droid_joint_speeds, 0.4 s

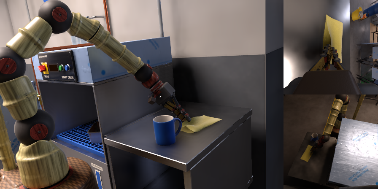R joints 12 -11 53 90 -57 35 27, 571 -252 933, 28 -55 -79, 0 -82 57, 1. Torso joints 117. Camera -254 -806 1298, 70 68 -23, 67 -73 -12

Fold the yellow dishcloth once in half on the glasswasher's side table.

[0.00, 0.00, 0.00, 0.00, 0.00, 0.00, 0.00, 1.00, 0.000]
